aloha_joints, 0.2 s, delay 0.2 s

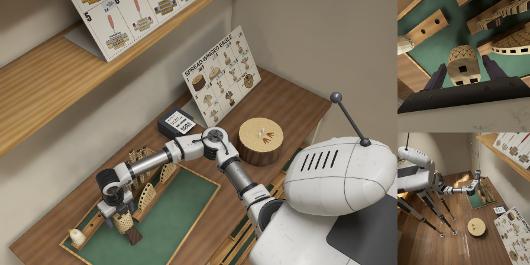R joints 29 95 -90 96 -85 89 -105, 743 173 954, 0 0 -100, -14 -99 0, 82. Torso joints 670. Base. Camera 118 504 2209, 39 -49 -78, -79 -61 -1
[0.509, 1.654, -1.578, 1.678, -1.486, 1.555, -1.830, 0.74, 0.670, 0.000, 0.000, 0.000]

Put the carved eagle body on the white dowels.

[0.509, 1.654, -1.578, 1.678, -1.486, 1.555, -1.830, 0.43, 0.670, 0.000, 0.000, 0.000]
